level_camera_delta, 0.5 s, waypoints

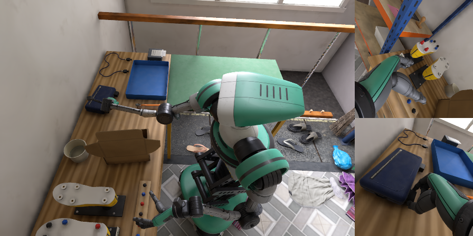R -418 1064 886, -32 94 7, 20 -1 98, 17, tips 15 24 124, 15 69 125, 6 44 63, -10 42 57, -22 42 51. L -107 914 242, -76 33 56, 49 -27 83, 96, tips 15 12 123, 21 -106 124, 4 -106 125, -13 -107 122, -28 -104 102. Base. Camera 1094, 3 79 61, 100 -3 0

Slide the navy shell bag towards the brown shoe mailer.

R525500493500474500485t502524493i505475492m500500500r500501500l500500500 L500500500
